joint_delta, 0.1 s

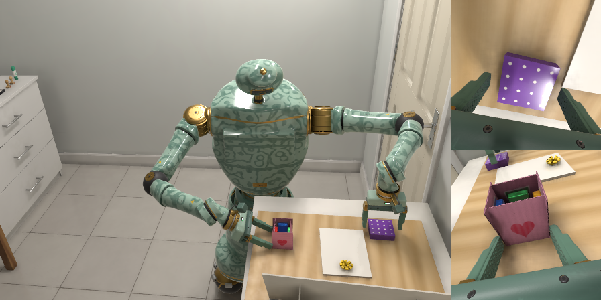R joints 83 29 -69 91 -87 54 -60, 587 42 28, 3 89 -46, 100 -4 0, 68. L joints 134 69 -115 101 -116 106 -8, 532 406 43, -1 1 -100, -8 -100 -1, 99. Torso joints 142. Base. Camera 1632 53 1005, -85 -11 -52, -9 99 -5

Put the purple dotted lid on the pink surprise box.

R500500500499500500500494 L483501503501500480511500 B500500500
